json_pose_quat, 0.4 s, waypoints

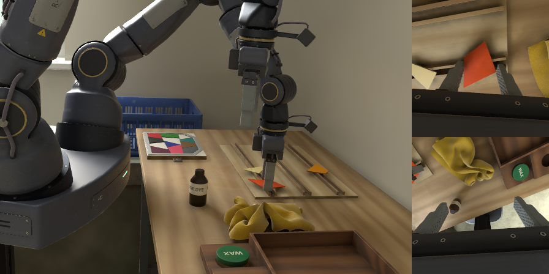R 445 -28 1046, 0 0 -100, 0 -100 0, 110. L 488 206 828, 0 0 -100, 11 -99 0, 55. Base. Camera 500 -893 1244, -15 95 -28, 98 17 7
{"right": {"position": [0.445, -0.028, 1.046], "rotation": [0.001, 1.000, 0.000, -0.001], "gripper": 0.110}, "left": {"position": [0.488, 0.206, 0.828], "rotation": [0.000, 0.998, 0.057, -0.002], "gripper": 0.055}, "base": [0.000, 0.000, 0.000]}

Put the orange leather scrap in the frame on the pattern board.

{"right": {"rotation": [0.001, 1.000, 0.000, 0.000]}, "left": {"position": [0.481, 0.212, 0.845], "rotation": [0.000, 0.997, 0.083, -0.003], "gripper": 0.053}}
